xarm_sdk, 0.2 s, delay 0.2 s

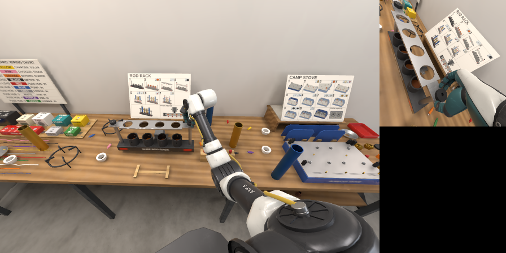R 594 -323 252, 0 -1 -100, 100 9 0, 34, tips 15 22 124, 24 71 125, 6 72 126, -10 40 63, -22 40 56. Base. Head -28 42. Camera 66 -43 763, 66 -35 -67, -47 -88 0
arm.set_servo_cartesian([593.7, -322.7, 252.2, -179.9, 0.4, 95.0])
arm.set_gripper_position(304)
arm.move_thumb(15.4, 22.3, 124.4)
arm.move_index(23.8, 71.1, 125.2)
arm.move_middle(6.4, 72.1, 125.7)
arm.move_ring(-9.6, 40.2, 62.8)
arm.move_little(-21.8, 40.0, 55.7)
base.move(0.0, 0.0, 0.0)
head.move(-27.9, 42.0)

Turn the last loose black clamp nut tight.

arm.set_servo_cartesian([593.4, -323.6, 252.2, -179.9, -0.2, 143.2])
arm.move_middle(6.4, 72.1, 125.6)
arm.move_ring(-9.6, 40.2, 64.8)
arm.move_little(-21.8, 39.9, 59.1)
